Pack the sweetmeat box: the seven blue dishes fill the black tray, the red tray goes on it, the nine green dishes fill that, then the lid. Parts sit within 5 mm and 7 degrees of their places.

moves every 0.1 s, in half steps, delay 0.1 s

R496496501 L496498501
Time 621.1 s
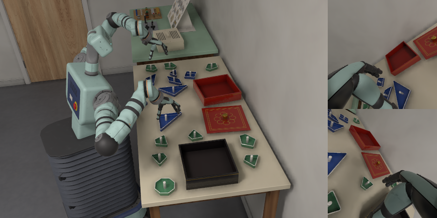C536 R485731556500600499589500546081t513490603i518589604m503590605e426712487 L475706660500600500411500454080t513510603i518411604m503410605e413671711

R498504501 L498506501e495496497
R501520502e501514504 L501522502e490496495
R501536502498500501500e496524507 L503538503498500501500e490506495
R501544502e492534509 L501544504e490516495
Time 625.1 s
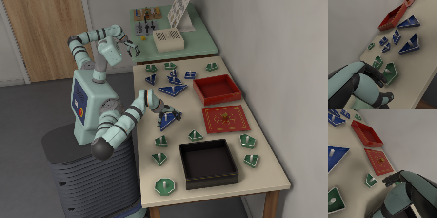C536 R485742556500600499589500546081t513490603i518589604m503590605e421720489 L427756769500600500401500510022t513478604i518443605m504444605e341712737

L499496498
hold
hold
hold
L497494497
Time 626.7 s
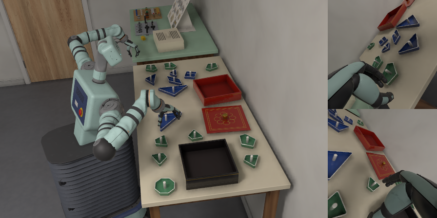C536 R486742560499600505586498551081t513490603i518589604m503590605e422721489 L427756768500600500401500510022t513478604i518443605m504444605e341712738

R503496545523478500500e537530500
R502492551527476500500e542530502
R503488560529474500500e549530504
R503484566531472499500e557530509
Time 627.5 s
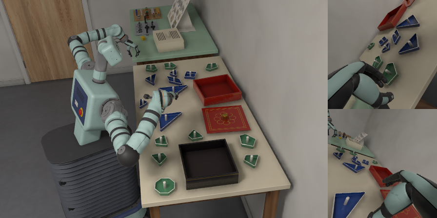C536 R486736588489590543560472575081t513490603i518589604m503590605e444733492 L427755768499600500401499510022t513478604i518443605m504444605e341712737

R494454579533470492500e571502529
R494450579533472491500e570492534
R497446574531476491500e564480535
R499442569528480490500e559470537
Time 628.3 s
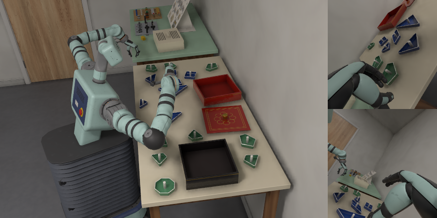C536 R486715620485572568523436573081t513490603i518589604m503590605e470725506 L427756768499600500401499510022t513478604i518443605m504444605e341712737

R497492503477488448500e518472520
R498504486464486440500e516476518
R503506474457488438500e516478518
R502502470459490445500e518484520
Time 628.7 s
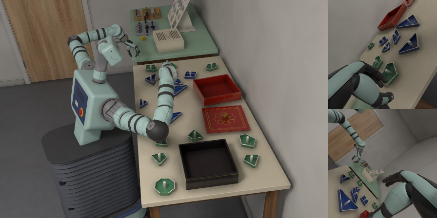C536 R487715620511585551491450586081t513490603i518589604m503590605e474718511 L427756768499600500401499510022t513478604i518443605m504444605e341712737

R486494473464492463500e521486523
R462492484472494483500e527490528
R432492497478496504500e535492536
R408494506483494520500e546494549
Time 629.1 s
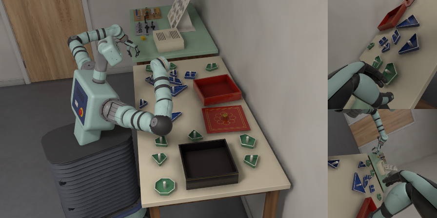C536 R483714615529591531477476594081t513490603i518589604m503590605e478715516 L427756768499600500401499510022t513478604i518443605m504444605e341712737

R398498515483492528500e551490560
R403504524481484528500e552482579
R417508543478468523500e560482597
R439510563480454518500e554480613
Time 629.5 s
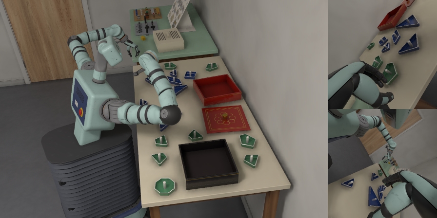C536 R462716619510598518471485595081t513490603i518589604m503590605e488712528 L427756768499600500401499510022t513478604i518443605m504444605e341712737

R458516579485448513500e543484612
R470524584490450509500e533490607 Le505502503
R473530581495456506500e522490598
R478538575497462503500e514494590
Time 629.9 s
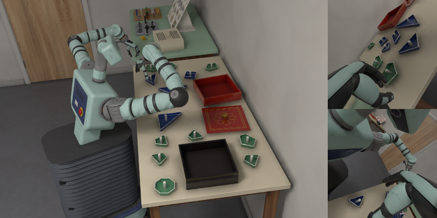C536 R453721636498600507439493579081t513490603i518589604m503590605e498707553 L427756769499600500401499510022t513478604i518443605m504444605e341711737

R480538568498466501500e505490582
R479542558498472499500e502494570
R480540547497478497500e498494563
R485534540499482496500e496496551
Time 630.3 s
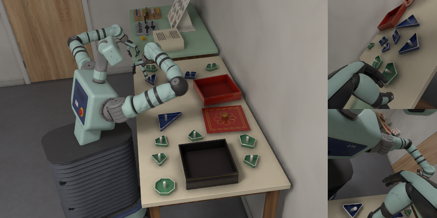C536 R448730650498600501422498563081t513490603i518589604m503590605e499704571 L427756769499600500401499510022t513478604i518443605m504444605e341712737

R490528530501486498500e495498541
R494522521501490498500e496498528
R495512510499494498500e497500520
R497504503e499502511
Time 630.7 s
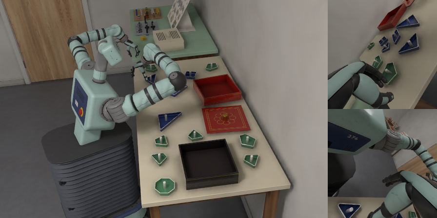C536 R447737657500600500416500554081t513490603i518589604m503590605e497702580 L427756769499600500401500510022t513478604i518443605m504444605e341712737

hold
hold
hold
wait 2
R498494494
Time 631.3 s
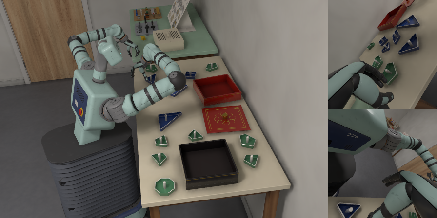C536 R446737657500600500416500554081t513490603i518589604m503590605e497702581 L427756769499600500401500510022t513478604i518443605m504444605e341712737

hold
hold
R498496499
hold
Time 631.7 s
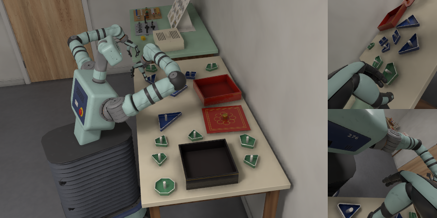C536 R446737657500600500416500554081t513490603i518589604m503590605e497702581 L427756769500600500401500510022t513478604i518443605m504444605e341712737

R499498496t500502501i500498501m500498500
R499510496t500507501i500493501m500492500
R499522498t500511501i500489501m500488500
R499542498t500512500i500488500m500488500
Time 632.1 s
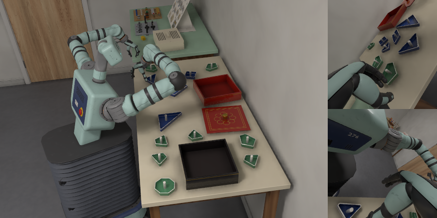C536 R446739657500600500416500554078t513494604i518584606m503585605e497703581 L427756769500600500401500510022t513478604i518443605m504444605e341712737

R499560496502498499500t500512500i500489500m500488500
R499572496t500512500i500489500m500488500
R499578496t500514500i500488500m500488500e512544505
R499574498t500513500i500489500m500488500e510542505
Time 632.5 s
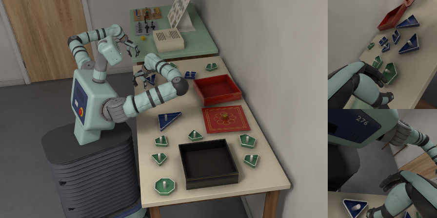C536 R446753657500600500416500554048t513509605i518569606m503569605e500710582 L427756769499600500401500510022t513478604i518443605m504444605e341712737

R498562499t500511500i500489500m500489500e508538506
R497546497t500507499i500494499m500497499e506532505
R499534496t500499500i500498500m500499500e503524503
R499516498t500501500i500499500m500498500
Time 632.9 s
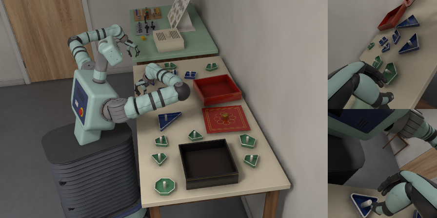C536 R446766657500600500415500553025t513521604i518558605m503559605e501718583 L427756769500600500401500510022t513478604i518443605m504444605e341712737

Rt501513497i500490498m500494499
R499498498t500501500i500499500m500499500
Rt500506499i500496499m500498500
R499500496t499495501i500504501m500501501
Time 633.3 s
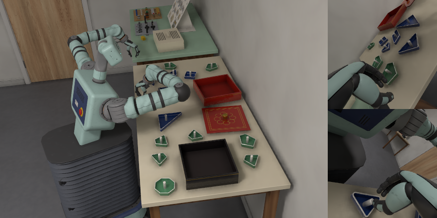C536 R446768657500600500415500553017t513526603i518554605m503556605e501719583 L427756769500600500401500510022t513478604i518443605m504444605e341712737

R499508496
R501520498498500501500t500496501
R501526498
R499526498t500502500i500498500m500497500
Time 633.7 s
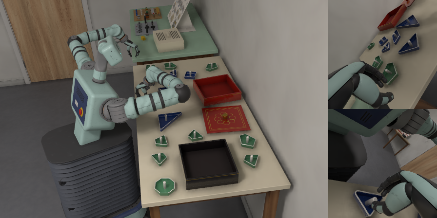C536 R446771657500600499416500554021t513522604i518556605m503556605e502721583 L427756769500600500401500510022t513478604i518443605m504444605e341712737

R497520497t500505500i500495500m500494500
R499512496t500505500
R499504498t500504500i500495500m500494500
Rt500504500i500495500m500494500
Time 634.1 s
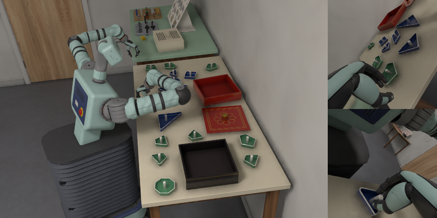C536 R446776657500600499415500553013t513526604i518552605m503551606e502724583 L427756769500600500401500510022t513478604i518443605m504444605e341712737

Rt500504500i500495500m500494500
Ri500494500m500494500
Rt500502499i500498499m500498499
Rt500506498i500497498m500498498
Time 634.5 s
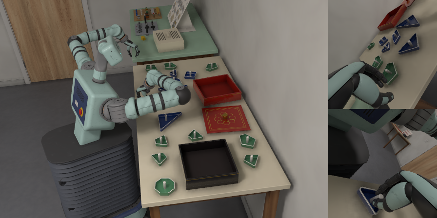C536 R446776657500600499416500553007t513528605i518548606m503547606e502724584 L427756769500600500401500510022t513478604i518443605m504444605e341712737

Rt501508497i500497498
Rt501509498i499496499m500497499
hold
Rt500505499i499497499
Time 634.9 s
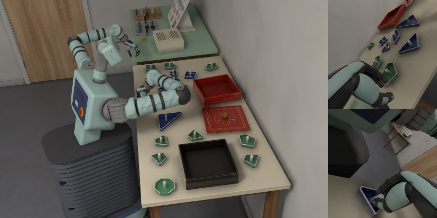C536 R446776657500600499416500553005t513529604i518547605m503547606e502724584 L427756769499600500401500510022t513478604i518443605m504444605e341712737

R499496496
R499480496502502499500
R501462498502504499500
R513456496500514500500
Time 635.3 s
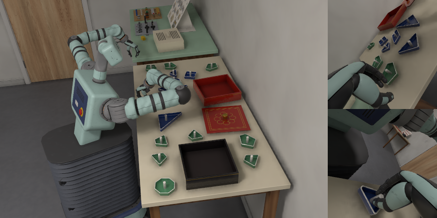C536 R446773657500600500416500554006t513529605i517548605m503546606e502723583 L427756769499600500401499510022t513478604i518443605m504444605e341712737

R531456493500526500500
R552462491501540502500
R567470493501552502500
R577474494500558500500
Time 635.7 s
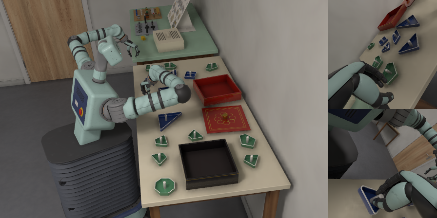C536 R455765656499600500432499573006t513529605i517548605m503546606e502717575 L427756769500600500401500510022t513478604i518443605m504444605e341712737

R582474495499560498500e490462451
R582476495499560498500t499506498i500496499m501497498e488462458
R579476492500558500500
R578478488500558500500t499507498i500495499
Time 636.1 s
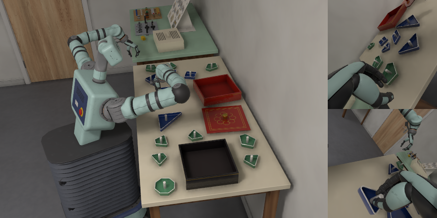C536 R473760655499600500471500596006t513529605i517548605m503546606e500709564 L427756769500600500401500510022t513478604i518443605m504444605e341712737

R577480484499560498500t500507498
R573480479499560498500m500496498
R568480476499560498500
R565482473499558498500
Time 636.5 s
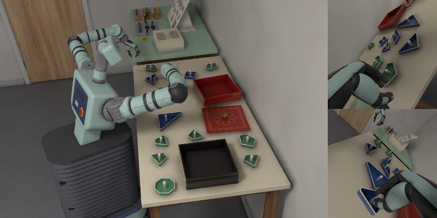C536 R490756652499600500516500599005t513529605i518547606m504547606e497703557 L427756769500600500401500510022t513478604i518443605m504444605e341712737

R561484472499558498500
R555486467499560498500
R552486464499560498500
R547488461499560498500
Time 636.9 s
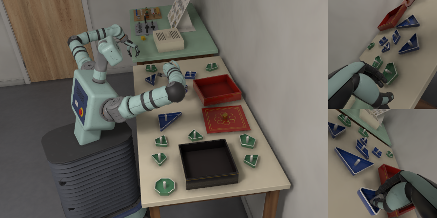C536 R504753646499600501558500581005t513529605i518547606m503546606e495699552 L427756769500600500401500510022t513478604i518443605m504444605e341712737

R542490457498560499500
R539490455498560499500e488476503
R537490456498558499500
R540490459498558499500
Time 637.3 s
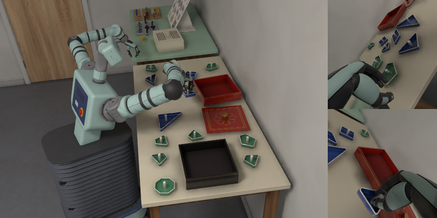C536 R512752638499600501585500552005t513529605i518547606m503546606e492695551 L427756768499600500401499510022t513478604i518443605m504444605e341712737

R543492462498560501500
R545494470498554501500
R543496477498548499500
R534498482498538499500
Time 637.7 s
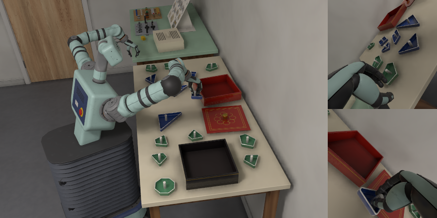C536 R524750630499600501600501507005t513529605i518547606m503546606e491692553 L427756769500600500401500510022t513478604i518443605m504444605e341712737

R525498486498526499500
R512498492499514498500
hold
hold
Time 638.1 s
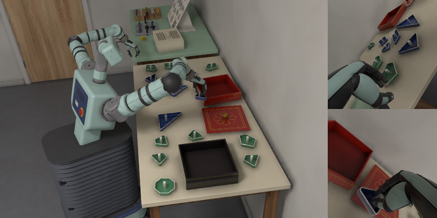C536 R528751628500600501599500489005t513529605i518547606m503546606e491690557 L427756769499600500401500510022t513478604i518443605m504444605e341712737

hold
B499493493
B497481479
B495468464
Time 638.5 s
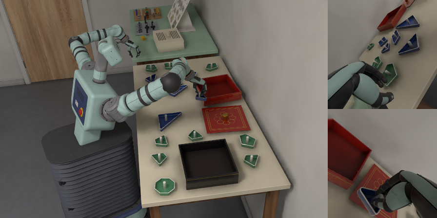C536 R529750625500600500599500488005t513529605i518547606m503546606e491690555 L430757767500600499401500512022t513478604i518443605m504444605e342712737

B493456452
B492447443
B490443437
B490442436
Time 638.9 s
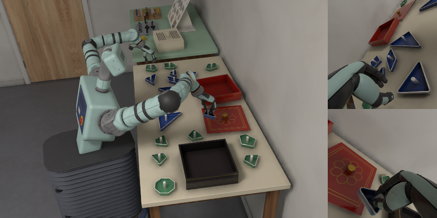C536 R536751586500600501597500475005t513529605i518547606m503546606e488690521 L457755740499600500403499525022t513478604i518443605m504444605e366712722

B490445440
B492452447
B494462458
B496475472
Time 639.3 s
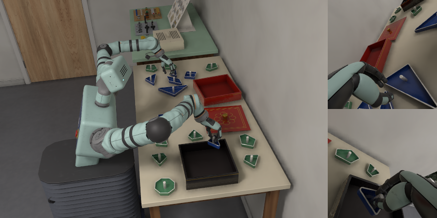C536 R535751528500600501590500456005t513529605i518547606m503546606e477690479 L488755694499600501410499543022t513478604i518443605m504444605e394712698

R498496509498500501500 B498489487
Rt501507498i500495498m500497499
hold
R498496501
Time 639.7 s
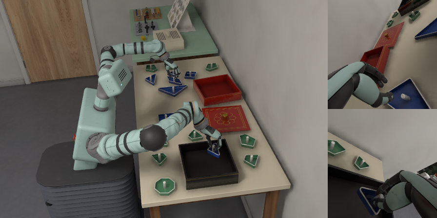C536 R534751519500600500588500453005t513529605i518547606m503547606e473690467 L493756687499600500411499546022t513478604i518443605m504444605e401712690

Rt500505499i499497499m500498499
hold
hold
hold
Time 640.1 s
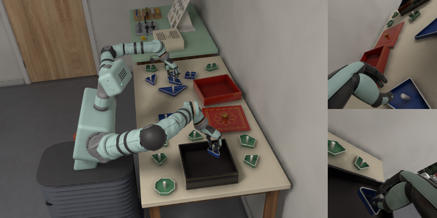C536 R534751518500600501588500453006t513529605i518547606m503546606e473690467 L493755686499600500411499547022t513478604i518443605m504444605e401712690

R498504501
R498512499499498498500
R500520500499496496500
R501528502499494496500
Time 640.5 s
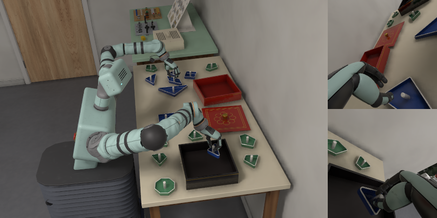C536 R534753519501600500589499454006t513529605i517547606m503547606e473691467 L492756687499600500411500546022t513478604i518443605m504444605e401712690

R499536502
R496542499
R498542499
R498540499
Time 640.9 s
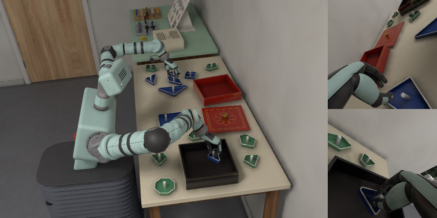C536 R534762520502600499590498456006t513529605i517547606m503547606e476694468 L492756687499600500411500546022t513478604i518443605m504444605e401712690

R498532499
R498524499
R497518497
R497512497
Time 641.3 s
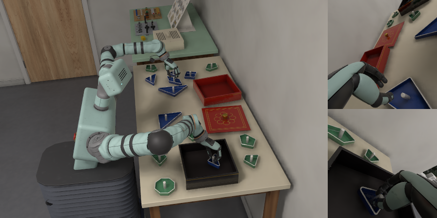C536 R534769520502600499590498456006t513529605i517547606m503547606e478698468 L492756687499600500411500546022t513478604i518443605m504444605e401712690

hold
R499498498
hold
hold
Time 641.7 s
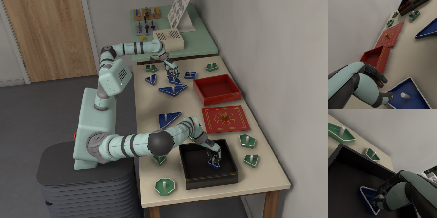C536 R534770519502600500590498456006t513529605i517547606m503547606e479698468 L492756687499600500411500546022t513478604i518443605m504444605e401712690

Rt500504499i500498499 L499508496
Rt500501500i500499500m500499500 L498520494
Rt500499500i500501500m500501500 L497534497
Rt500499500i500501500m500502500 L497542497
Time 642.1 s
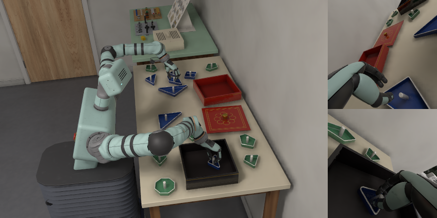C536 R534770519502600500590498456007t513528605i518548606m503547606e479699468 L493759686499600500411500546022t513478604i518443605m504444605e401712690

Rt500498500i500502500m500502500 L497538497
R498496499t500497500i500503500m500503500 L497526497
R498492499t500495500i500506500m500507500 L499512498
R498488499t500497499i500506499m500507499
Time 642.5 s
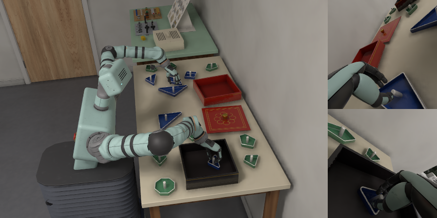C536 R534770520502600500590498456011t513526605i518550606m503549606e479698468 L492767686499600500411500546022t513478604i518443605m504444605e401712690

R498476499m500504499
R497464497t500501500i500501500 L497496497
R497452488500498500500t500499500i500502500m501502500
R493444475500494500500
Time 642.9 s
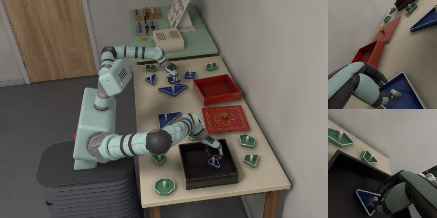C536 R534765519502600500590498456019t512524604i518555605m503555605e477697468 L492768686499600500411500546022t513478604i518443605m504444605e401712690

R486444452500488500500
R482448430501484502500
R478452417501482502500
R477456413499480502500
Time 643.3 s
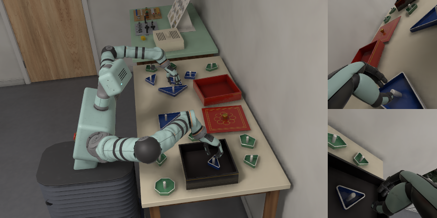C536 R531753507502600500594498466022t512522604i518557605m504557605e468695456 L492768686499600500411500546022t513478604i518443605m504444605e401712690

R477456413499478502500
R476458411500478500500
R476462409500480500500
R476464411499480502500
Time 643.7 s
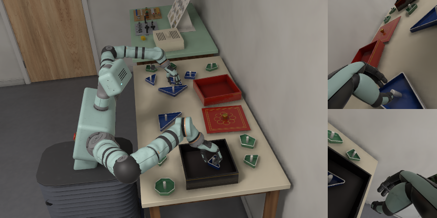C536 R527745490501600500598499480022t512522604i518557605m504557605e451701440 L492768686499600500411500546022t513478604i518443605m504444605e401712690

R478468419499480502500
R481474426498482501500
R484482444498486501500
R488490460501490502500
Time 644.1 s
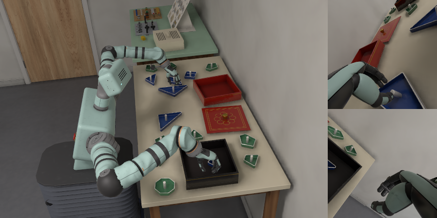C536 R522738471500600500600499496022t512522604i518557605m504557605e438707433 L492768686499600500411500546022t513478604i518443605m504444605e401712690

R494494479
hold
hold
hold
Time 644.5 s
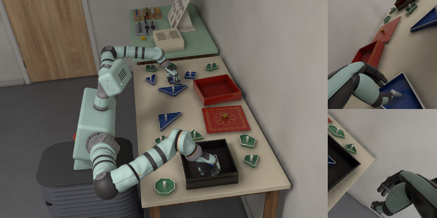C536 R521738467500600500600500499022t512522604i518557605m504557605e434709431 L492768686499600500411499546022t513478604i518443605m504444605e401712690

hold
L498506501499498498500
L497520503
L496530501
